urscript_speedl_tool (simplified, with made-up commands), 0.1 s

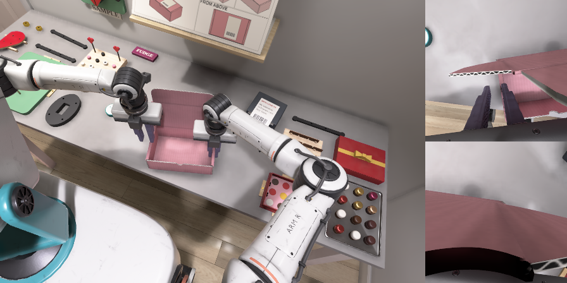R 54 775 395, 2 100 0, 100 -2 -8, 9. L -169 718 416, 1 100 1, 100 -1 -8, 23. Base. Camera 1601, 6 87 49, 100 -7 0

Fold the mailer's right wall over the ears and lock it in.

right: speedl(in_tool([0.002, 0.002, -0.030, -0.02, -0.01, 0.07]), a=5)
right: rq_move(206)
left: speedl(in_tool([0.000, 0.000, 0.000, 0.00, 0.00, 0.00]), a=5)
left: rq_move(208)
set_base([0.000, 0.000, 0.00])
